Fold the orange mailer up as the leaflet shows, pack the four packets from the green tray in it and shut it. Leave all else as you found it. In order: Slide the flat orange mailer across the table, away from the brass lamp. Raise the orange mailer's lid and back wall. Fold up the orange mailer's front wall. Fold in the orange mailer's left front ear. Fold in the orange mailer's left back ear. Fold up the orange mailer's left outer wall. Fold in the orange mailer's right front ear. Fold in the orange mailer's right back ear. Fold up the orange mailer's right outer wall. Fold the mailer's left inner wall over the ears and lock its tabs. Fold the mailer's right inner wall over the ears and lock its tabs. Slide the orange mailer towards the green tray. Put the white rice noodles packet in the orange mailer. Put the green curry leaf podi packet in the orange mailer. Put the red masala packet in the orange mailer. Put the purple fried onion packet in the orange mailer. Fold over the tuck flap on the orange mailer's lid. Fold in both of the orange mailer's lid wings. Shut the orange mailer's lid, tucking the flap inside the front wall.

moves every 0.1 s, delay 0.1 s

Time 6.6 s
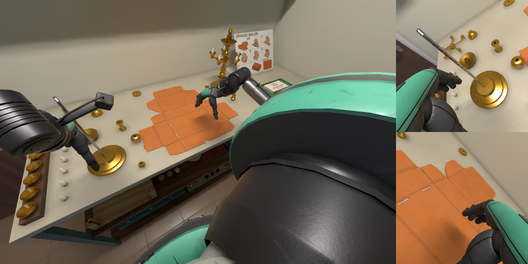C548 R514603373500600501429499570096t515488623i521606624m504606625r487607622l472604602e588578299 L427584301500600499572499430096t515512623i521394624m504394625r487393622l472396602e392547217 E454546

hold
R500503500e498505499 L500503500e502512501
R500510500e495516499 L500511500e505534502
R500519500e493526498 L500520500e507551504
R499525500e492531497 L499525500e508558505
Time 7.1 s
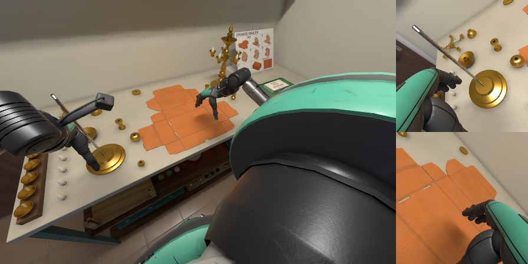C549 R515603373500600501429499570096t515488623i521606624m504606625r487607622l472604602e587580297 L429585300500600499572499430096t515512623i521394624m504394625r487393622l472396602e395556217 E454546

R499527500e493531497 L499527501e510557505
R500523500e493528498 L500524500500500500500e509551506
R500519500500500500500e494527499 L500520499e510547506
R500514500e494525501 L500514499e511545509
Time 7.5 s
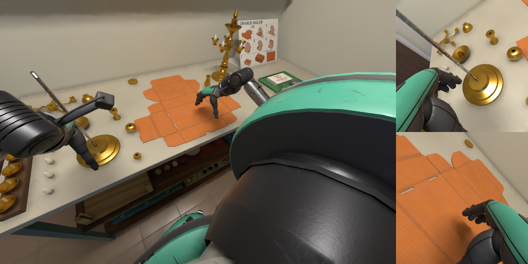C550 R518603370500600500429500570096t515488623i521606624m504606625r487607622l472604602e587582293 L432585297501600499571499430096t515512623i521394624m504394625r487393622l472396602e402568217 E454546

Re495519501 Le513537510
hold
hold
R501500499
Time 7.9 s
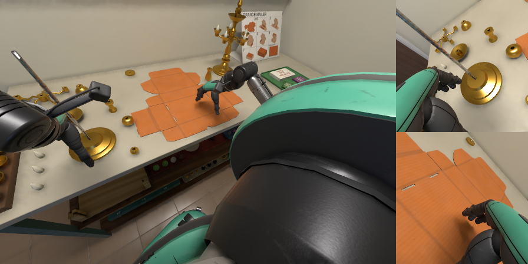C551 R519600368500600500429499570096t515488623i521606624m504606625r487607622l472604602e587582292 L433581296500600499571499430096t515512623i521394624m504394625r487393622l472396602e407573218 E454546

L501501499
hold
B500498499
B498493496
